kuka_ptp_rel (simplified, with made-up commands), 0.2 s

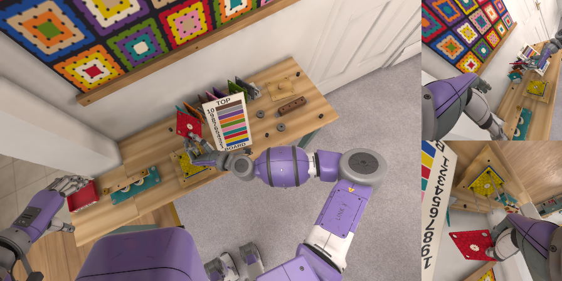R joints 100 66 -96 127 -17 -23 -39, 548 -120 233, 95 21 22, -2 76 -65, 2, tips 15 38 124, 25 54 125, 6 55 125, -10 42 56. L joints 107 60 -34 123 -92 93 -159, 441 197 406, 17 0 -98, -81 58 -14, 96, tips 15 12 123, 21 -106 124, 4 -106 125, -13 -107 122. Torso joints 426. Base. Camera 229 -174 926, 37 -1 -93, -42 -89 -16

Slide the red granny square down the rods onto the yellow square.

R: PTP_REL {A1 7.67, A2 -0.73, A3 -8.03, A4 1.60, A5 7.27, A6 -1.05, A7 -11.09}
R: GRIP(0.0)
